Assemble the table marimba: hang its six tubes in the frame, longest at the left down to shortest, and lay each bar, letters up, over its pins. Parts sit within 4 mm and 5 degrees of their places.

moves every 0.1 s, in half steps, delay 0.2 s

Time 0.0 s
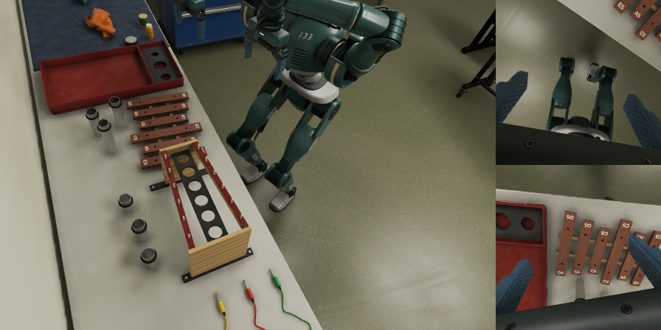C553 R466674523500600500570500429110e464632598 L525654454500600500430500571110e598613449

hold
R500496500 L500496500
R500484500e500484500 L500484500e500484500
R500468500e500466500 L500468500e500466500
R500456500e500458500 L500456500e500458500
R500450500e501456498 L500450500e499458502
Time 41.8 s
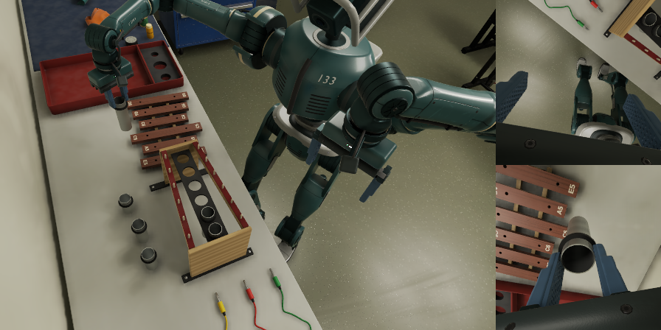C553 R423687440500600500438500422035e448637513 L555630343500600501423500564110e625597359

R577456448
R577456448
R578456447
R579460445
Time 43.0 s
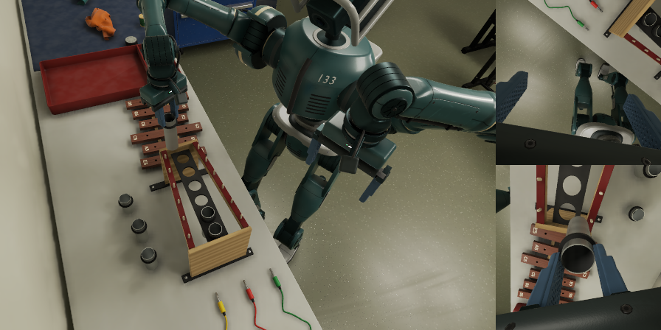C553 R463672413500600500437501422035e448621487 L555630343500600501423500564110e625597359

B500502500
B499509500
B499516500
B498518500
B499514500
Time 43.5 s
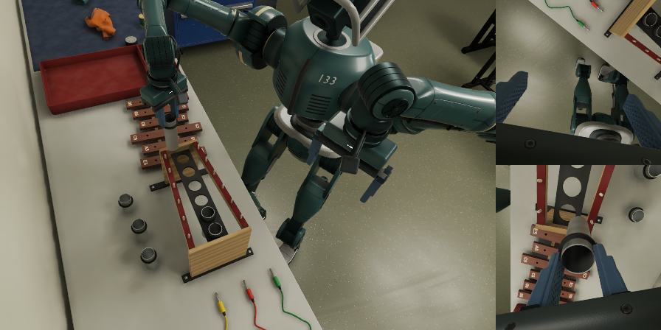C553 R464672413501600500437501422035e449621486 L556630342501600501423500564110e626597359

hold
B501504500
B503509500
B506517500
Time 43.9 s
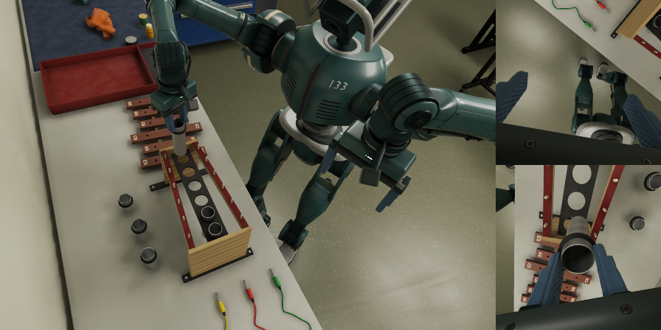C553 R470672409500600501437500422035e454621483 L562630338500600501423500564110e631597355

B508523500
B509528500
B510531500
B511533500
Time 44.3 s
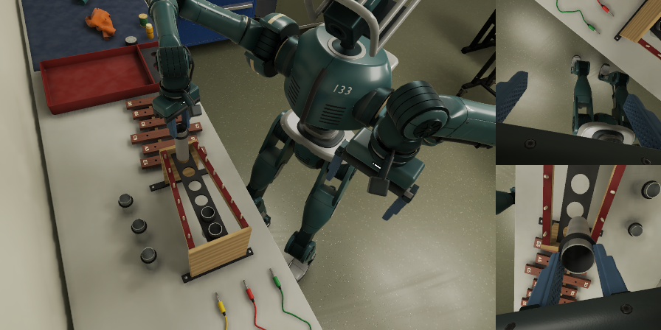C553 R473672403500600500437500422035e458621477 L565630333500600501423500564110e634597349

B511533500
B511532500
B510530501
B508526501
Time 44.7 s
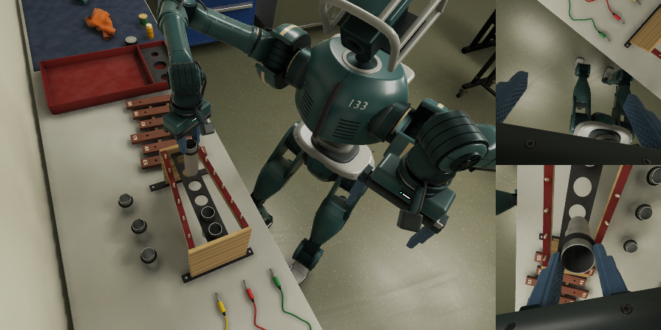C553 R481672390500600500437501422035e466621464 L573630320500600501423500564110e642597336

B507521500
B505515500
B503509500
hold
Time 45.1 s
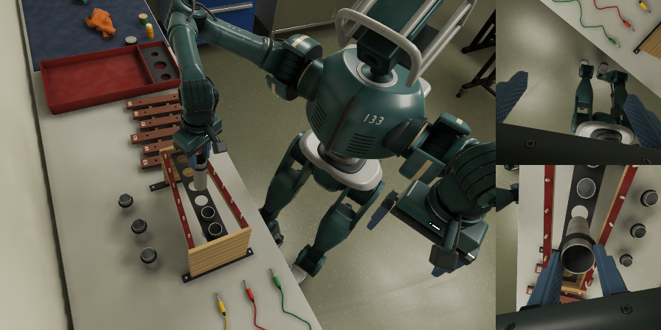C553 R488672379500600501438501422035e472621453 L580630309500600501423500564110e649597326

hold
hold
hold
hold
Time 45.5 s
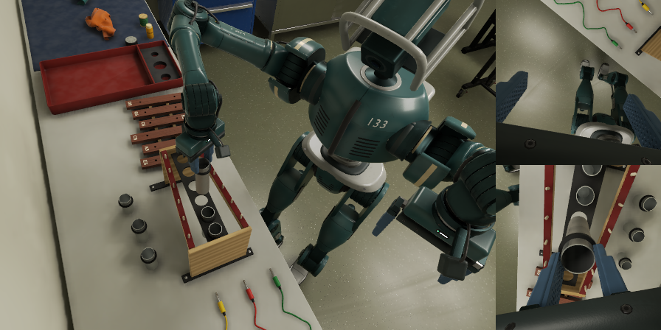C553 R489672377500600500438501422035e473621451 L581630307500600501423500564110e650597324

hold
hold
R499518502
R497538501
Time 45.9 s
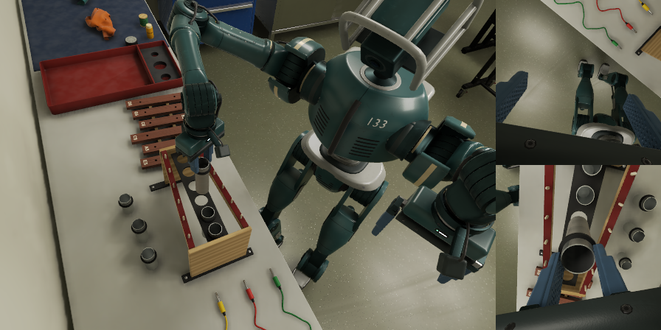C553 R489672377500600500438501422035e473621451 L581630307500600501423500564110e650597324

R496550502
R496552502
R498546503
R499538502
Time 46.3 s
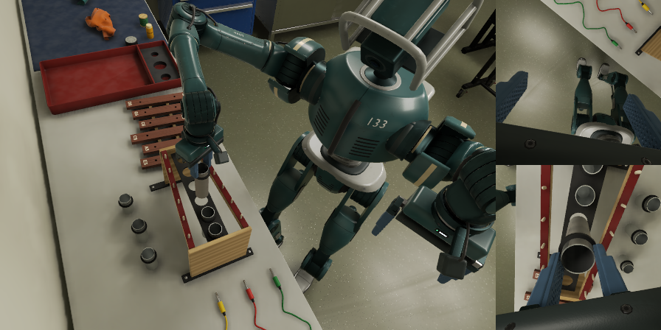C553 R488679378500600500438501422035e472624451 L581630307500600501423500564110e650597324

R500532500
R500528500502500501500
R500534500
R500548500e496512495
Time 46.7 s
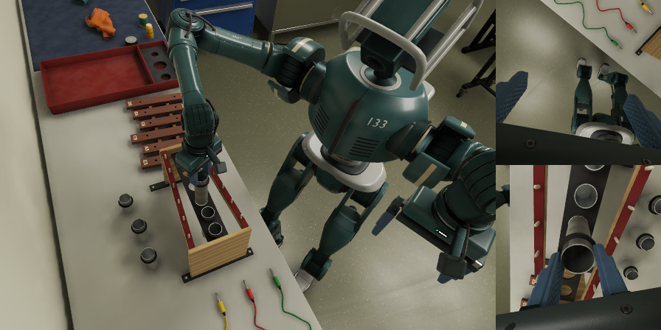C553 R488688378501600500438501422035e471628452 L581630307500600501423500564110e650597324

R500566500e496518492
R500578500e494526491
R498570499e495524489
R498552499
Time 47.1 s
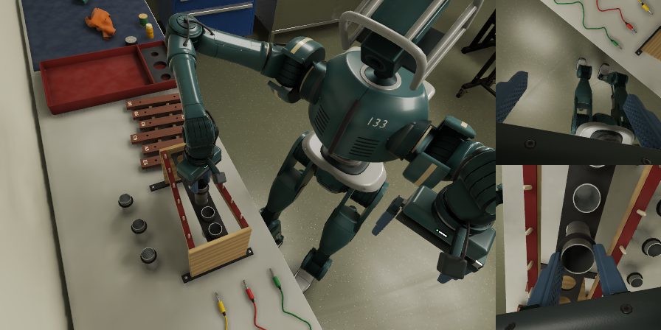C553 R488699378500600501438501422035e470631450 L581630307500600501423500564110e650597324

R499538502
R499526502499500502510
R500514500
hold
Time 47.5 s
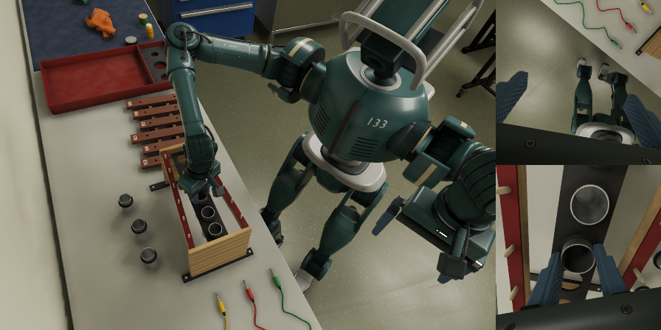C553 R488712378500600501438501422035e469636448 L581630307500600501423500564110e650597324

hold
hold
hold
R500476500
R498448499500500500517
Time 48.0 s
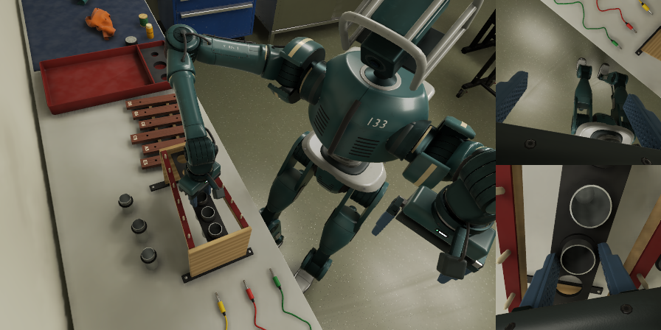C553 R488714378500600501438500422045e469636448 L581630307500600501423500564110e650597324

R491422496
R477414494
R447444485
R416484474501500498500
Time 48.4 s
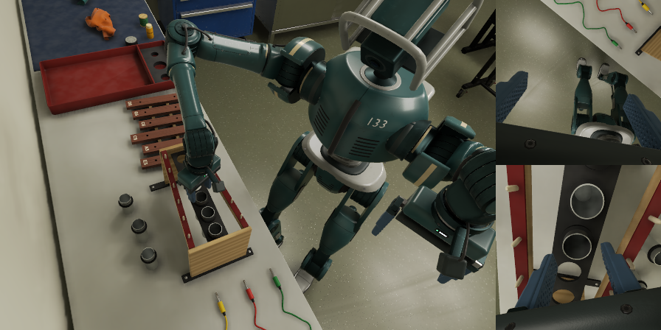C553 R487703378500600501438500422055e470633449 L581630307500600501423500564110e650597324

R401506471e500506476
R398512471e500508471
R399522470e502512462
R406536472
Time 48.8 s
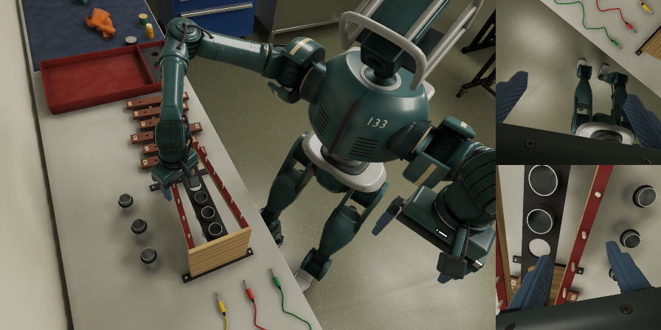C553 R471696373501600501438501422062e470632447 L581630307500600501423500564110e650597324

R416556474499500502500
R431574480
R451590486
R471594492499500502500
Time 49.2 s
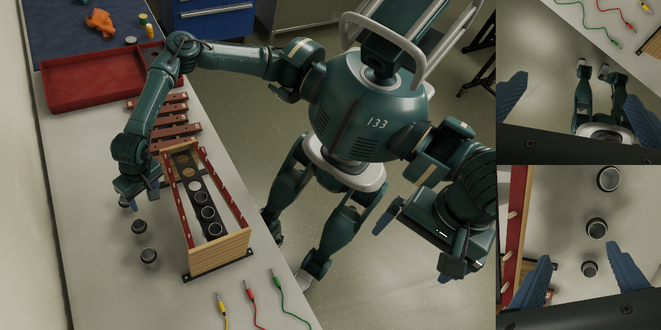C553 R450704366501600501438501422062e470637438 L581630307500600501423500564110e650597324

R488578497
R497556498
R499528497
R500510500
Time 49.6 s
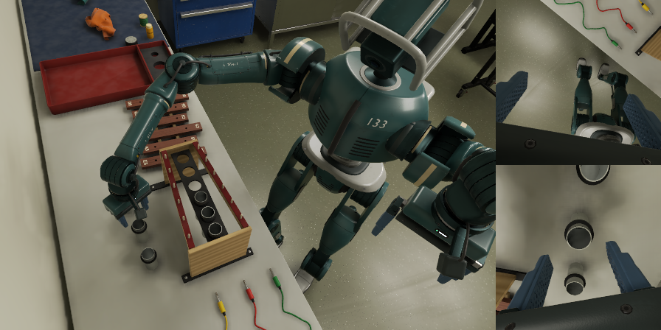C553 R443722364501600501438501422062e471647431 L581630307500600501423500564110e650597324

hold
hold
R499520502
R501538503500502500488
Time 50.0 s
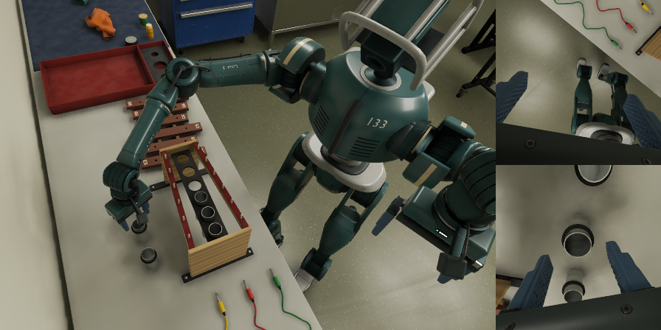C553 R443726364500600500438500422062e471649431 L581630307500600501423500564110e650597324

R502544501
R500538500499500502500
R500522500
R500506500
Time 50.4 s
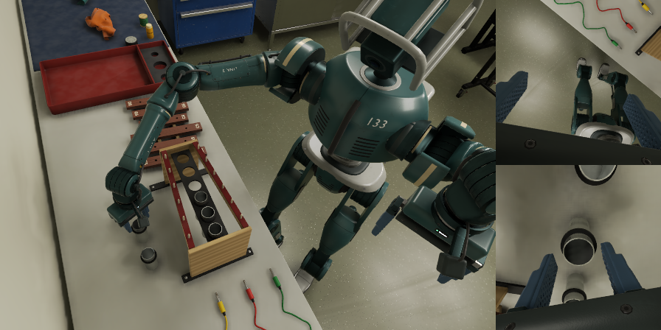C553 R443733364500600500437500422050e471652430 L581630307500600501423500564110e650597324

hold
R500500500500500500476
hold
hold
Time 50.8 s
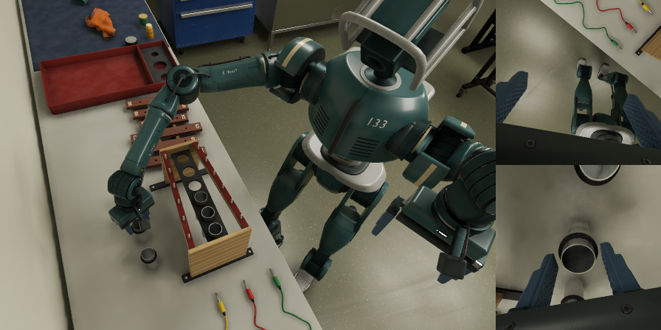C553 R443736364500600500437500422049e471654429 L581630307500600501423500564110e650597324

hold
hold
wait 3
R500476500
R501448498
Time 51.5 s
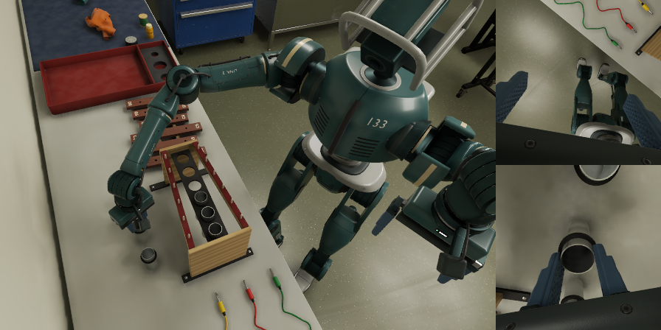C553 R443736364500600500437500422034e471654429 L581630307500600501423500564110e650597324

R503420499
R503402502e496448517
R507394505501500498500e499444519
R512392508e500450522
